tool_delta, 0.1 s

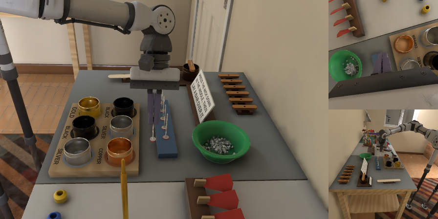R -6 413 550, 0 91 -42, -100 0 -2, 1. Base. Camera 529, 3 57 82, 100 -5 0

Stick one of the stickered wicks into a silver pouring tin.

R514551492497500506499 B500500500
